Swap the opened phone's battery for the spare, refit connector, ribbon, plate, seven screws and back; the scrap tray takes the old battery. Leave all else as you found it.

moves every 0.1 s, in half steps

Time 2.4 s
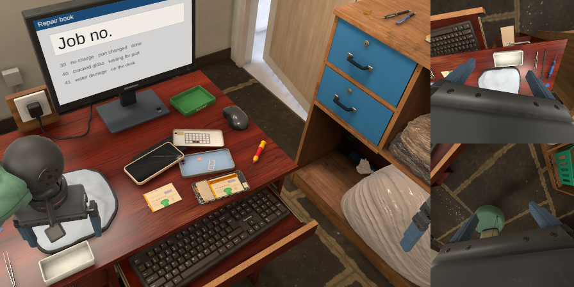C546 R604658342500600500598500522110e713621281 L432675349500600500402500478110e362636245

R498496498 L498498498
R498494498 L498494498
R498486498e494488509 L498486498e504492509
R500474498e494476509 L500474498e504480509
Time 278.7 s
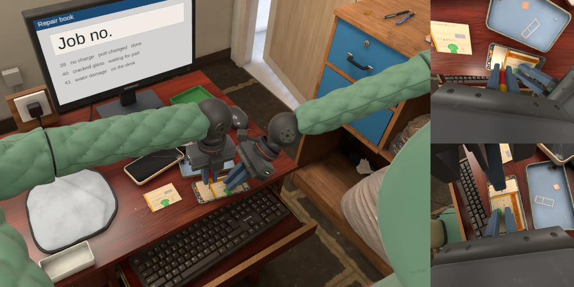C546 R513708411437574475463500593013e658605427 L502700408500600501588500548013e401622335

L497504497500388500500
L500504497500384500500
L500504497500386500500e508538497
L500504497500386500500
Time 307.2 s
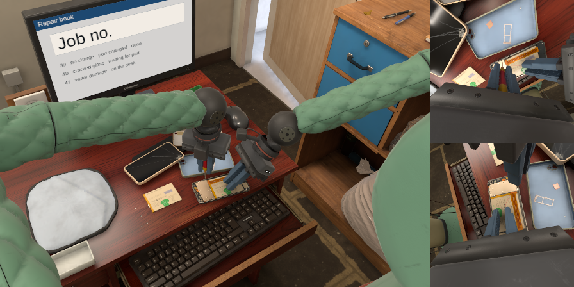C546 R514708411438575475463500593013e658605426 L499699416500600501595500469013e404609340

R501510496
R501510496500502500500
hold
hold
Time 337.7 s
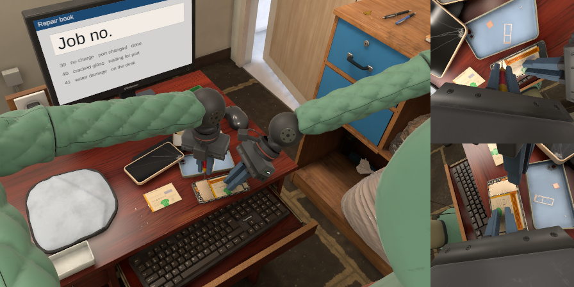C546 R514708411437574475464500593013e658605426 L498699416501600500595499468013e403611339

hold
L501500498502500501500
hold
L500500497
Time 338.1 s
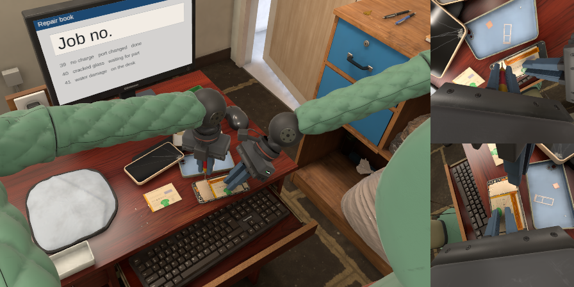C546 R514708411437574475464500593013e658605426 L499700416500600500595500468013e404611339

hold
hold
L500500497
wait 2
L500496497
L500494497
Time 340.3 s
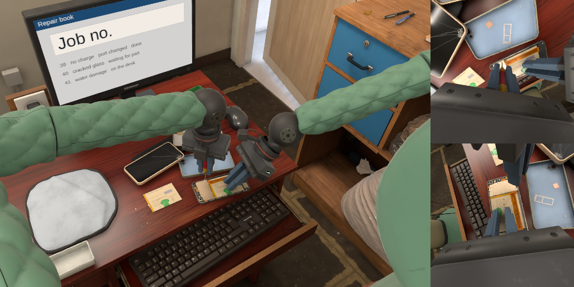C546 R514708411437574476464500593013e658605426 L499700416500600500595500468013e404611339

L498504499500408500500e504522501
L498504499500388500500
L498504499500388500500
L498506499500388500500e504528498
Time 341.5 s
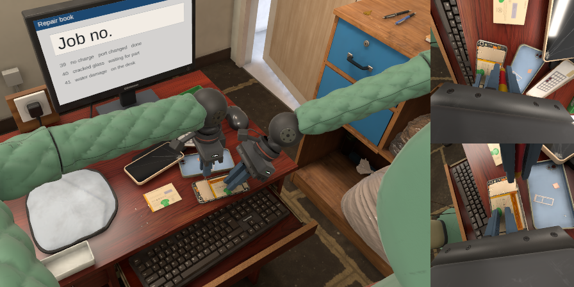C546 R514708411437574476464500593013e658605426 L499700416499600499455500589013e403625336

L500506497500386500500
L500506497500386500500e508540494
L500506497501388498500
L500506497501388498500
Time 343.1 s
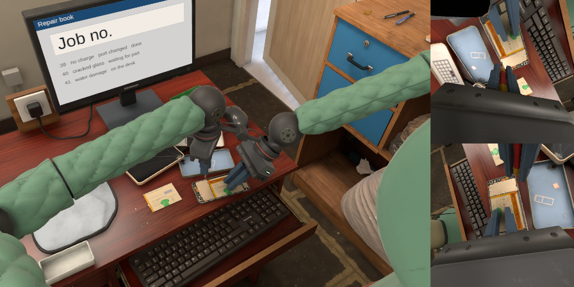C546 R514708411437574475464500593013e658605426 L499698416501600499472500404013e406646330

hold
L498502499
L500506497502508501500
L500504497502548501500
L500498497500592500500
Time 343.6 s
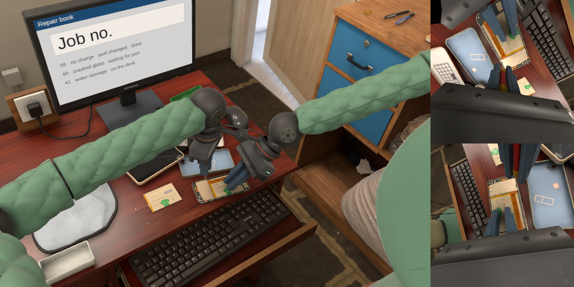C546 R514708411437574475464500593013e658605426 L499699416500600500459500409013e406645330

L498496499501612498500e495462515
L498498499501614498500
L497498497500614500500
L500498497500612500500e500466516
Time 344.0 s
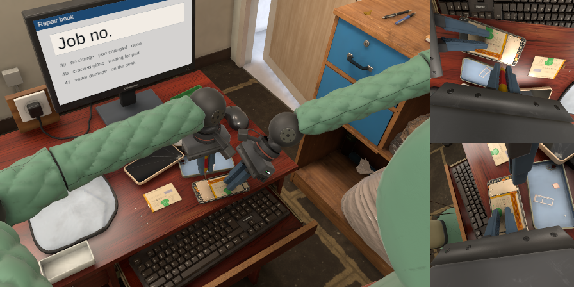C546 R514708411437574475464500593013e658605426 L499699416501600500409500458013e404638332

L500496497500612500500
L500496497500610500500
L500496497500614500500e502472513
L498498499501612498500
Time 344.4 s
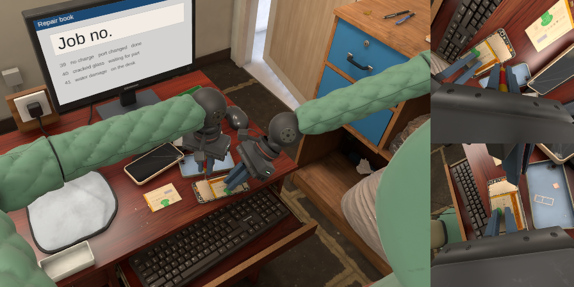C546 R514708411437574475464500593013e658605426 L499699416500600499412500547013e403630334

L498498499501612498500
L498498499500610500500e504476511
L498496499500614500500
L500496497500614500500e505472512
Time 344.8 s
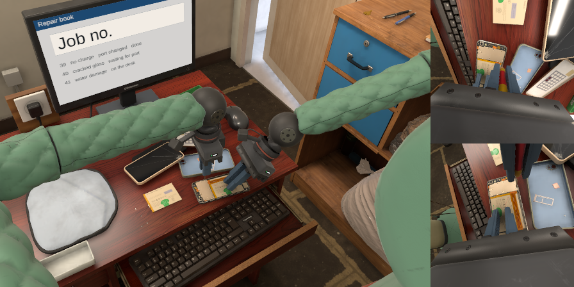C546 R514708411437574475464500593013e658605426 L498699416500600499474501597013e403624336

L500498497501614498500
L500496500501612498500
L500498497501610498500e505482510
L498496499503610500500
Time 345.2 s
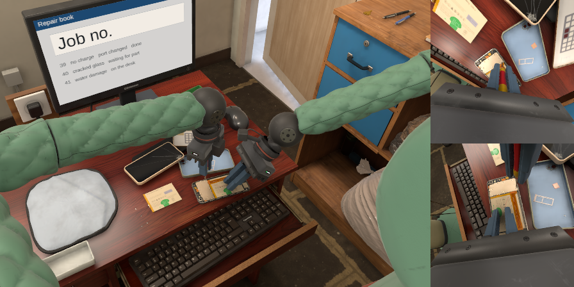C546 R514708411437574475464500593013e658605426 L499699416500600500553500585013e403619337

L500496500503612500500
L501498498500612500500e508486509
L500498497500614500500
L500496497501612498500e506484508
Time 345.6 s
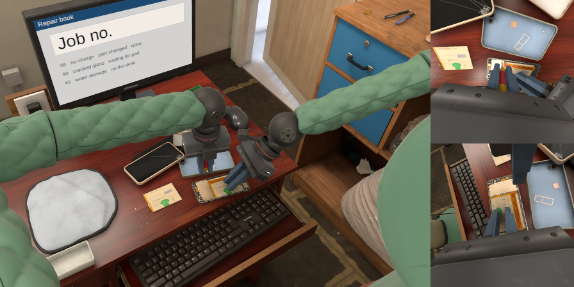C546 R514708411437574475464500593013e658605426 L499699416501600500598499518013e403614338

L500498497501604498500
L501498498503568500500
L501500498
L500500497500504500500
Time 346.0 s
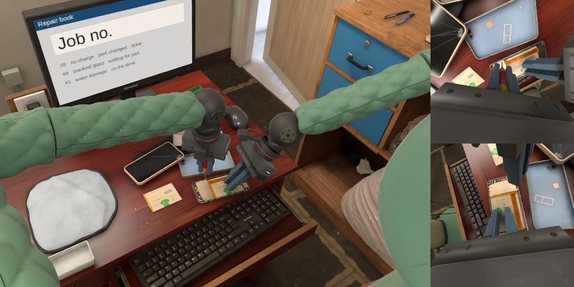C546 R514708411437574475464500593013e658605426 L499700416501600501595499469013e403612339

hold
L500500497499500502500
hold
hold
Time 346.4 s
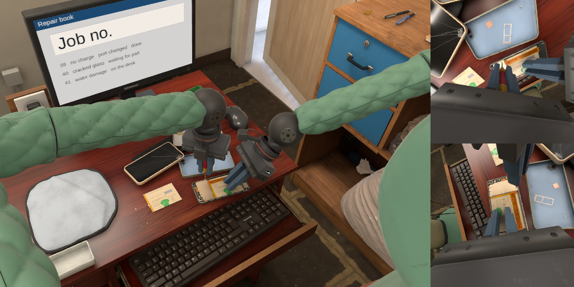C546 R514708411437574476464500593013e658605426 L499700416500600500595500468013e404612339

hold
hold
L498502499500454500500
L498504499500410500500e504522501
L498506499500388500500
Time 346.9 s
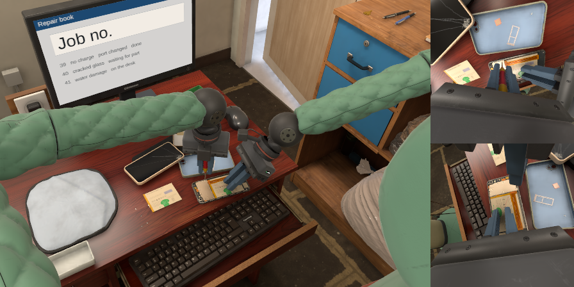C546 R514708411437574476464500593013e658605426 L499700416500600500600500499013e404613339

L498506499502386501500
L498506499502386501500e504530498
L498506499500388500500
L498506499500386500500
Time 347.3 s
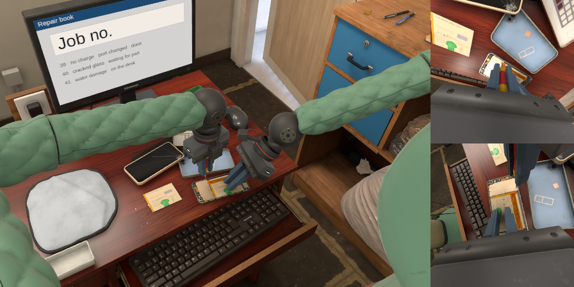C546 R514708411437574476464500593013e658605426 L499700416500600500568500573013e403618338

L500506497502388501500e504532495
L500506497502386501500
L500506497500386500500e504532495
L500506497501386498500
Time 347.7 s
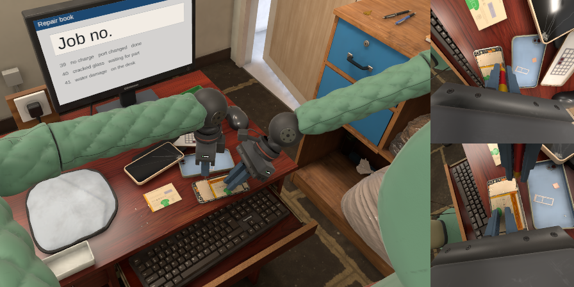C546 R514708411437574476464500593013e658605426 L499700416499600499493501600013e404623337

L500506497501388498500
L500506497500388500500e505536494
L500506497500386500500
L500506497500386500500
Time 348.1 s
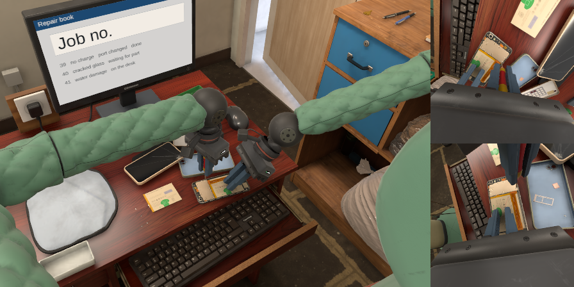C546 R514708411437574476464500593013e658605426 L499700416499600499422500563013e404629335

L500506497501388498500e506542490
L500506497501384498500
L500506497500386500500
L500506497500384500500e509542492
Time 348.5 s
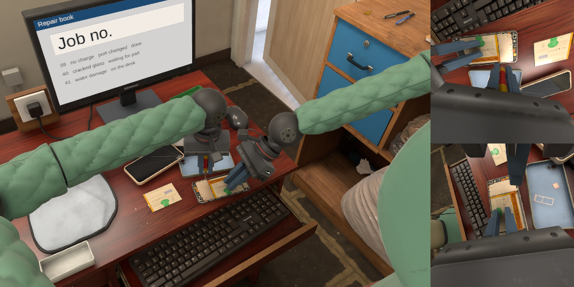C546 R514708411437574476464500593013e658605426 L499700416500600499401500486013e405637333

L500506497500388497500
L498506499501386498500
L498506499500382500500e515548489
L500504497500388500500
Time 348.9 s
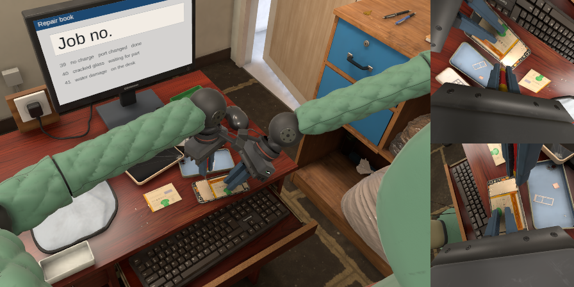C546 R514708411437574476464500593013e658605426 L499700416501600499443500418013e406645331

L500496497500430500500
L500486497500470500500
L498486499
hold
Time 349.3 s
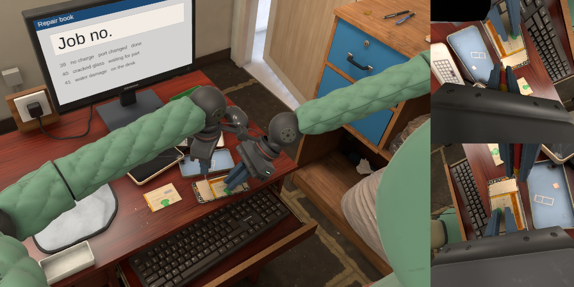C546 R514708411437574475464500593013e658605426 L499698416501600500472500404013e407647330

L500496497
hold
hold
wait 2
L498494496500524500500
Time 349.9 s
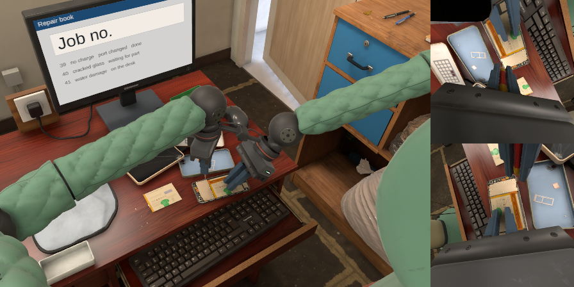C546 R514708411437574476464500593013e658605426 L499698416501600499470500405013e407647330

L497490495500550500500e493476508
L492486491501578498500e486462507
L488484487501600498500
L480486480500610500500
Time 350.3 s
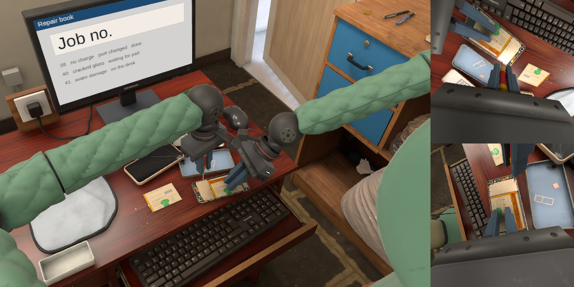C546 R514708411437574475464500593013e658605426 L497696414501600500420501440013e403640330

L476488476500612500500
L472490471500610500500e474462488
R500506494 L469492468500608500500e471460485
R501496496 L466494466500610500500e470466480
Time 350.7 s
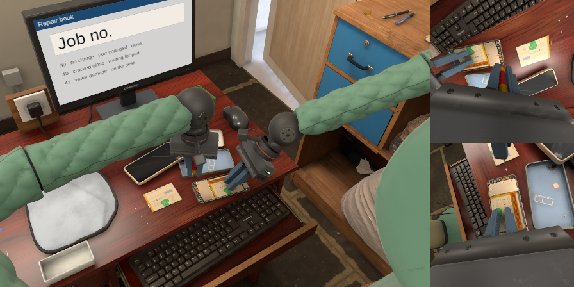C546 R514708411437574476464500593013e658605426 L491694408500600500401500515013e397632327

R501482496500500497487 L463496463498612499500e468468475
R503462497503498497500 L459494459500614500500
R500452494505496494500 L459498456500612500500
R481466486508494488500e460470521 L459500456500614500500
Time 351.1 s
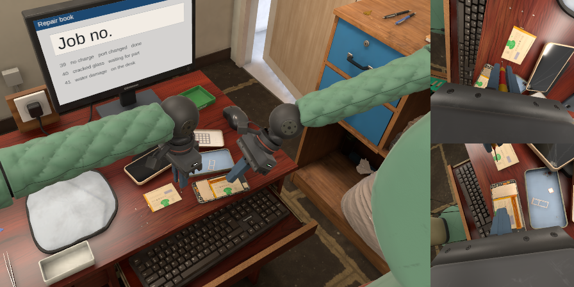C546 R514701411440577476462499593000e660602426 L482694400500600499445501583013e389625319

R457488476509494484500 L460502458500612500500
R444500476511492481500 L460504460502608501500e472472468
R444502476511492481500 L462506462503606505500e474472469
R446498474511492481500 L470506458517598523500e480466477
